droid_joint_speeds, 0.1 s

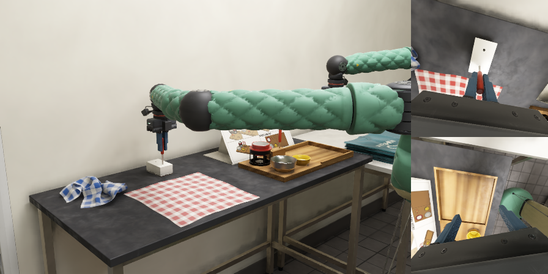R joints 105 61 -102 127 -84 86 -46, 616 -258 198, 0 0 -100, -93 -36 0, 86. L joints 89 46 -92 73 89 -86 27, 945 414 111, 0 0 -100, 0 -100 0, 12. Torso joints 669. Base. Camera -408 1362 583, 73 -63 -25, -66 -75 -1

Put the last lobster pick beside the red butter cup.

[0.00, 0.00, 0.00, 0.00, 0.00, 0.00, 0.00, 0.22, 0.11, 0.00, 0.08, 0.00, 0.03, -0.18, 0.00, 1.00, 0.000, 0.000, 0.000, 0.00]
